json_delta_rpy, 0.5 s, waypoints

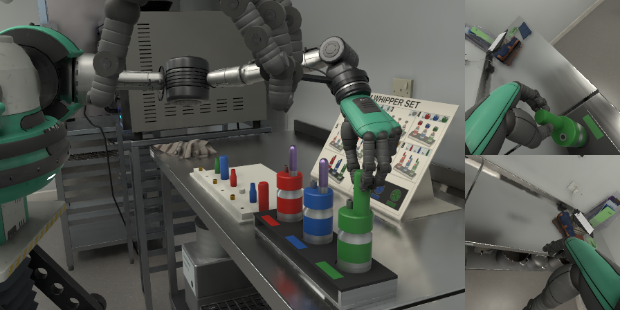R 338 -403 398, -1 0 -100, 98 -19 -1, 96, tips 15 -12 123, 21 106 124, 4 106 125, -13 107 122, -28 104 102. L 595 -9 201, 1 0 -100, -25 97 0, 18, tips 17 -31 124, 24 -64 125, 7 -64 125, -10 -43 56, -22 -42 51. Base. Camera 351 -692 426, 5 97 -25, 100 -6 -3

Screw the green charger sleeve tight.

{"right": {"position": {"x": 1.5, "y": -0.5, "z": -0.5}, "rotation": {"roll": 0.0, "pitch": 0.1, "yaw": 0.0}}, "left": {"position": {"x": -0.2, "y": 0.5, "z": -8.3}, "rotation": {"roll": 0.5, "pitch": 0.5, "yaw": -11.0}, "grip": 0.03, "thumb": {"thumb_x": 2.3, "thumb_y": -36.1, "thumb_z": -17.0}, "index": {"index_x": -3.0, "index_y": 20.0, "index_z": -7.2}, "middle": {"middle_x": -1.9, "middle_y": 17.7, "middle_z": -8.2}, "ring": {"ring_x": -0.1, "ring_y": -0.3, "ring_z": -0.2}, "little": {"little_x": 0.4, "little_y": 0.0, "little_z": 0.0}}}
